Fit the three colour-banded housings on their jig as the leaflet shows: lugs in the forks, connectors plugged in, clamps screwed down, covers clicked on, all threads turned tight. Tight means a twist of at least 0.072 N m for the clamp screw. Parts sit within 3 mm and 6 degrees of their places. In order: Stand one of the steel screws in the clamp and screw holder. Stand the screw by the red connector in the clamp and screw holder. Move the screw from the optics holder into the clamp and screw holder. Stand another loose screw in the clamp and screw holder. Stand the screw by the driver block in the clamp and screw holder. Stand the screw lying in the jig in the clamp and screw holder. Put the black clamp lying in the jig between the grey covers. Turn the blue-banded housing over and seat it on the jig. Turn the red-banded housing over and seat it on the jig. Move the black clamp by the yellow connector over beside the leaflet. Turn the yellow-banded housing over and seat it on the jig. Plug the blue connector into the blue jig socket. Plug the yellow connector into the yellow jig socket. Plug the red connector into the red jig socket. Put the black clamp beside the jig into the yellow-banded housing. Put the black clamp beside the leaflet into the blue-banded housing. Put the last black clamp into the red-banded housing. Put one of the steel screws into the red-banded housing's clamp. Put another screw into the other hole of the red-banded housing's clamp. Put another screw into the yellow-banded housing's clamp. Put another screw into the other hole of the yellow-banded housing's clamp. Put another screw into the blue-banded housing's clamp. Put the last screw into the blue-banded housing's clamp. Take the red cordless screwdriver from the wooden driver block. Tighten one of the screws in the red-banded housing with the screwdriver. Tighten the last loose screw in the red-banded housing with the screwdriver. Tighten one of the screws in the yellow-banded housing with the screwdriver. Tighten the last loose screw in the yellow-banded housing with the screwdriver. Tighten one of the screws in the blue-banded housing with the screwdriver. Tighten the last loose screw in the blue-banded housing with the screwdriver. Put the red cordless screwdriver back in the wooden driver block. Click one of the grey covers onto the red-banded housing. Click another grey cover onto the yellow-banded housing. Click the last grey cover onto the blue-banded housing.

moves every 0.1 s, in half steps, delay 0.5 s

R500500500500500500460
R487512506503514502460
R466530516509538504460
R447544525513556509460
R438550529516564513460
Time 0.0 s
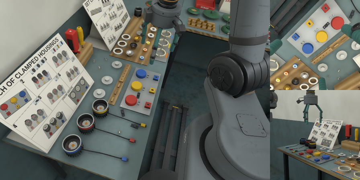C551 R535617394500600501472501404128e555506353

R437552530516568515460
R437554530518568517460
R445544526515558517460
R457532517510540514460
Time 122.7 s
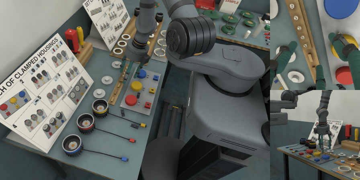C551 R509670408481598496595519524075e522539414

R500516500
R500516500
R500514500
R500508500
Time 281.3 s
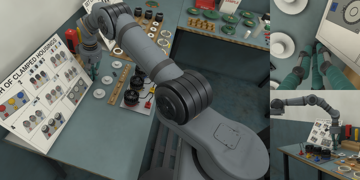C551 R465678411499600501427500431012e495574370

R502458501
R502438501
R504430501
R519424503499502497500
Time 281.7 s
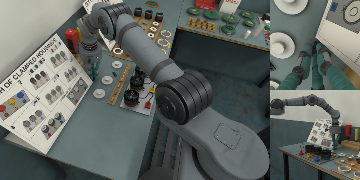C551 R465678411499600500427500431012e495574370

R543428507499504497500
R571452513
R594482517498504499500
R602498519
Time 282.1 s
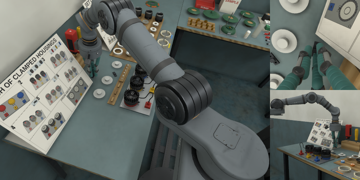C551 R465671411499600501427500431012e496567369

R602502519
R601500518500502500500
R601500518500504500500
R601500521
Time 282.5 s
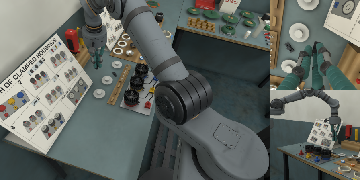C551 R477656413500600501426501433012e505552369

R599500520498502499500
R599500520
R594502517500504500500
R569514512
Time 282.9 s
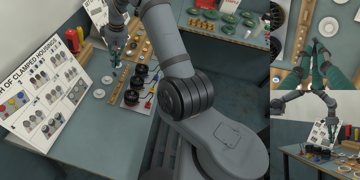C551 R499656417499600501425500434012e519546373

R541524508
R517520504
hold
hold
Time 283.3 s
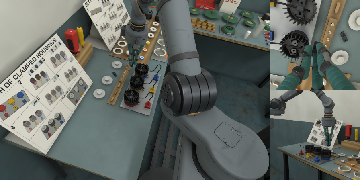C551 R521656421499600501424500435012e532544377

hold
R501510498501502498500
R504520498499504497500
R503520499499504497500
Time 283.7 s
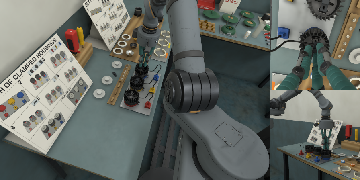C551 R529660423499600501423500436012e535546379

R502514501501502498500
R500510500
R501508498
hold
